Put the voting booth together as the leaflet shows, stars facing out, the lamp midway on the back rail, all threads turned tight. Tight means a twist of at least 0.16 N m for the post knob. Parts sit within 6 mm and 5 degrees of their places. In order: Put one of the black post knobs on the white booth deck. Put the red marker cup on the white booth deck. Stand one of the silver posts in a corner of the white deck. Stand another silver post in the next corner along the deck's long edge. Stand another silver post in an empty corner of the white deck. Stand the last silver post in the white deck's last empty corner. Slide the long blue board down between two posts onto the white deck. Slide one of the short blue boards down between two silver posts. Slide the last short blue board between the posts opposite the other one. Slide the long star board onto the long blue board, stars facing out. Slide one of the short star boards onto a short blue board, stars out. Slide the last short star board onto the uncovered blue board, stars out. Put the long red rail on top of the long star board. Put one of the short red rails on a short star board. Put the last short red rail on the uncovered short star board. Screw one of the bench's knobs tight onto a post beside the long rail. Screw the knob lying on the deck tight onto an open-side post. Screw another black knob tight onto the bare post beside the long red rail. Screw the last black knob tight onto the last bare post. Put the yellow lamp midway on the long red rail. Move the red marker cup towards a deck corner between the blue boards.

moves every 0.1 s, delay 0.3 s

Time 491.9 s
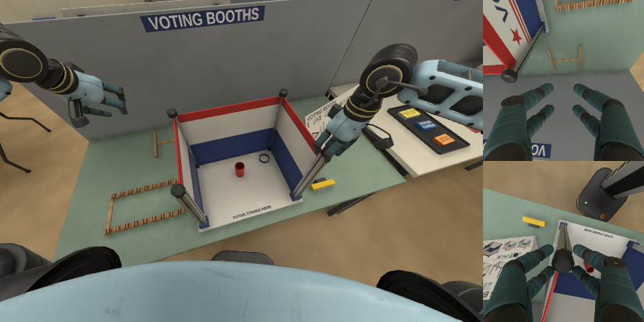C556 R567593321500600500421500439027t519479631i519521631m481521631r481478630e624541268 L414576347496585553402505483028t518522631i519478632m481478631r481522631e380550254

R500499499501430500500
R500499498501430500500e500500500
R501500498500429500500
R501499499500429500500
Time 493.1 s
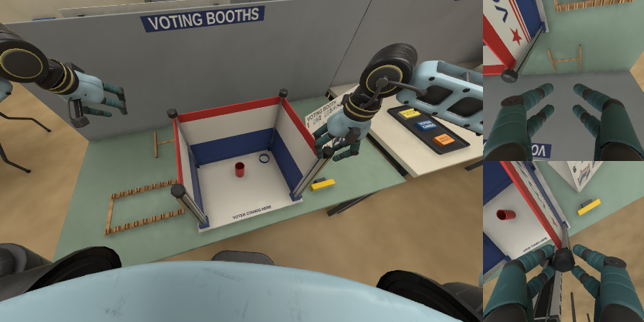C556 R567593321500600500599500487026t519479631i519521631m481520631r481479631e624543269 L414576347496585553402505483028t518522631i519478632m481478631r481522631e380550254

R500500499500429500500
R500499499500429500500
R500499499500429500500e500499500
R501499499500430500500
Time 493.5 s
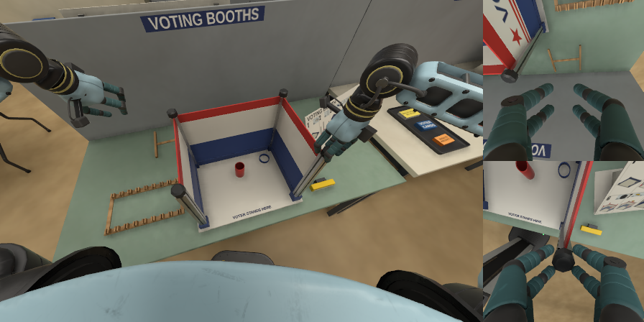C556 R567593321500600500579500561026t519479631i519521631m481520631r481479631e624544269 L414576347496585553402505483028t518522631i519478632m481478631r481522631e380550254

R501500499500430500500
R501500498500430500500
R500500498500437500500
R500500499500457500500
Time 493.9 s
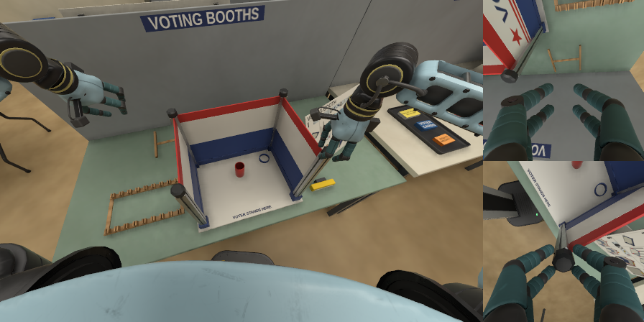C556 R567592321500600500513500599026t519479631i519521631m481520631r481479631e624544269 L414576347496585553402505483028t518522631i519478632m481478631r481522631e380550254

hold
hold
hold
hold
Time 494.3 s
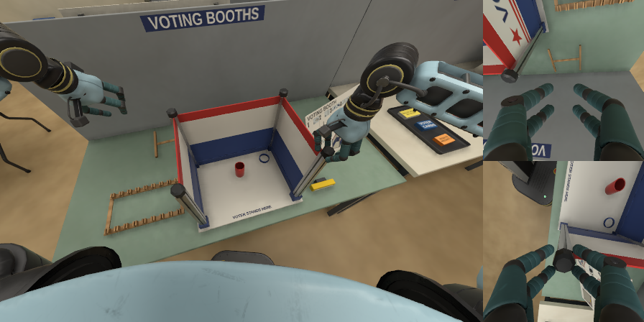C556 R567593320500600500454500589026t519479631i519521631m481520631r481479631e624545269 L414576347496585553402505483028t518522631i519478632m481478631r481522631e380550254

R501499498t500503500i500498500m500497500r500505499
R501499498500501500500t500505500i500496500m500496500r500506499
Rm500496500
R501500499500502500500t500505500i500496500m500496500r500505500
Rt500505500i500496500m500496500r500504500
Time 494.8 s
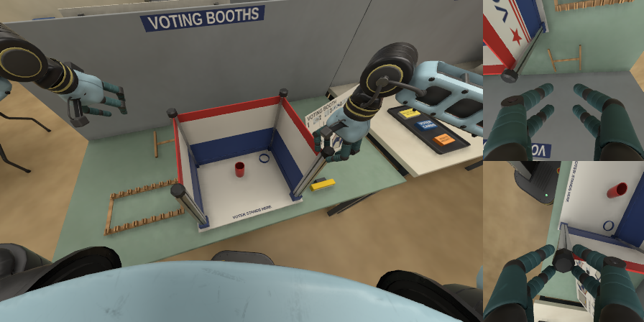C556 R567593320500600500448500586024t519481631i519520631m481519631r481481631e624545269 L414576347496585553402505483028t518522631i519478632m481478631r481522631e380550254

R501500499500502500500t500505500m500496500r500504500
Rt500499500i500496500m500501500r500505500
R500499499500505500500t500504498i500494498m500493497r500506497
R500500499500521500500t500509496i500487495m500486494r500512494
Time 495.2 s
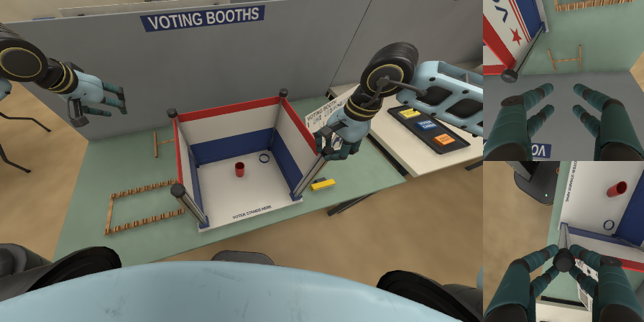C556 R567593320500600500450500586015t519486631i519517631m481516631r481486631e624545269 L414576347496585553402505483028t518522631i519478632m481478631r481522631e380550254

R500500499500540500500t500513494i500482492m500480491r500518491e500497500
R501499499500557500500
R501499498500565500500r500516493
R500498498500569500500r500515493
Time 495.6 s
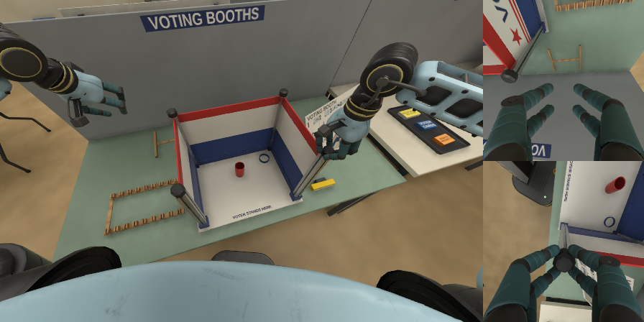C556 R567593320500600500460500592010t519488630i519514630m481514630r481489630e624545269 L414576347496585553402505483028t518522631i519478632m481478631r481522631e380550254

R500498498500570500500t499510496e500495499
R500499499500571500500
R500499499500571500500
R500499499500571500500
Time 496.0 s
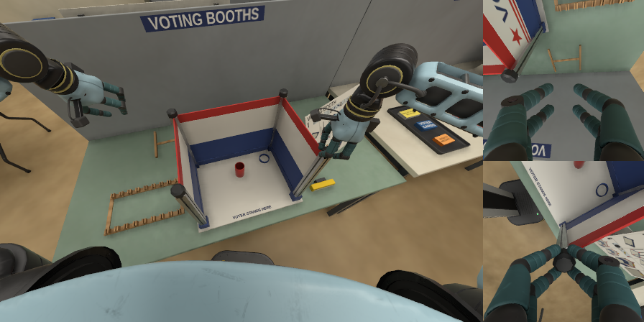C557 R568593320500600499520501598008t519489630i519513630m481513630r481489630e624544269 L414576347496585553402505483028t518522631i519478632m481478631r481522631e380550254

R501499499500571500500
R501499499500571500500
R501499498500571499500e499495500
R500499498500571499500
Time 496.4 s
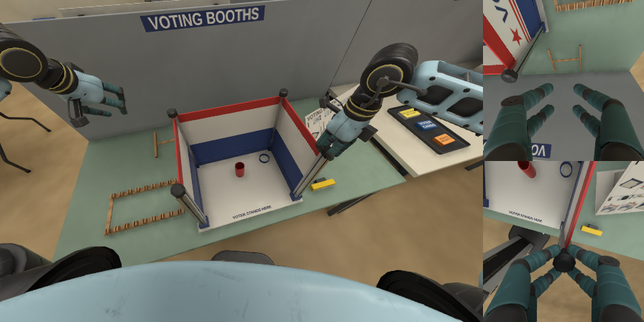C556 R567593320499600499588501547008t519489630i519513630m481513630r481489630e624543269 L414576347496585553402505483028t518522631i519478632m481478631r481522631e380550254

R500499498500571499500
R500499499500571500500
R500498499500571500500
R500498499500570500500
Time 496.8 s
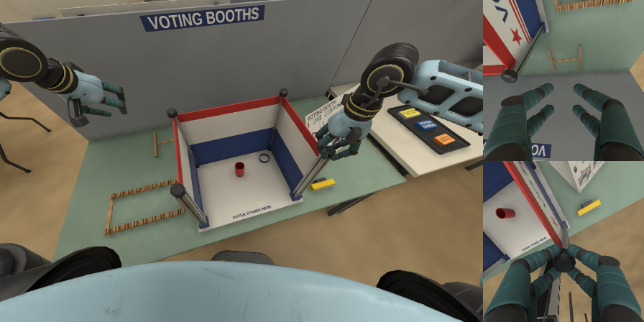C556 R568593320500600500595500470008t519489630i519513630m481513630r481490630e624542269 L414576347496585553402505483028t518522631i519478632m481478631r481522631e380550254

R500498499500570500500e499494500
R500499499500571500500
R500499499500571500500
R500499498500571500500
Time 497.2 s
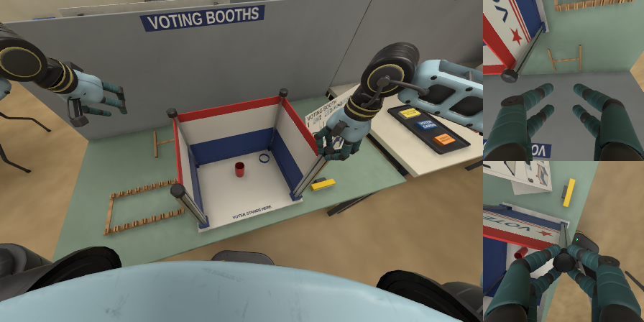C557 R567593320500600500546500411008t519489630i519513630m481513630r481490630e624542268 L414576347496585553402505483028t518522631i519478632m481478631r481522631e380550254

R501499498499571500500
R501499498499571500500
R501499499499571500500e499496501
R500499499500571500500
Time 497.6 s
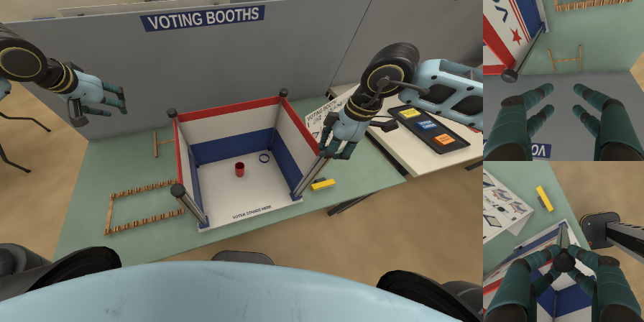C556 R567593320500600500470500405008t519489630i519513630m481513630r481490630e624541268 L414576347496585553402505483028t518522631i519478632m481478631r481522631e380550254

R500499499500571500500
R500499499500571500500
R500499499500567500500
R500499499500549500500
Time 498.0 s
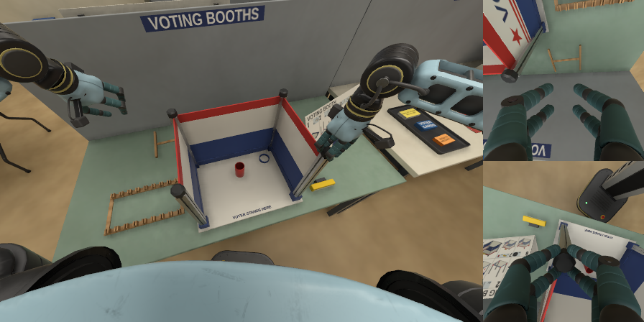C557 R567593320500600500411500454008t519489630i519513630m481513630r481490630e624540268 L414576347496585553402505483028t518522631i519478632m481478631r481522631e380551254

hold
hold
hold
hold
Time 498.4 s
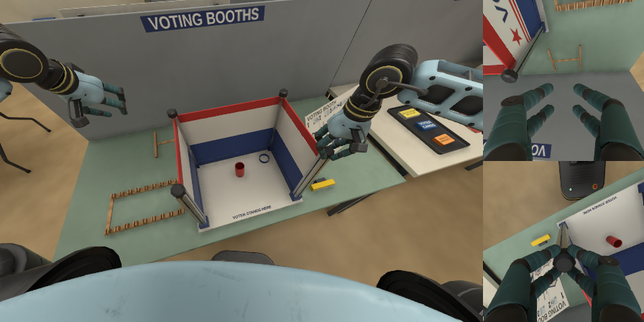C556 R567593320500600500402500519008t519489630i519513630m481513630r481490630e624540268 L414576347496585553402505483028t518522631i519478632m481478631r481522631e380550254

hold
Rt500505499i500491497m500491497r500508497
Rt500499500i500499500m500501500r500501500
Rt500498500i500502500m500502500r500498500
R501499499500497500500t500496500i500504500m500504500r500496500e498496501
R501499499500479500500t500496500i500504500m500504500r500496500
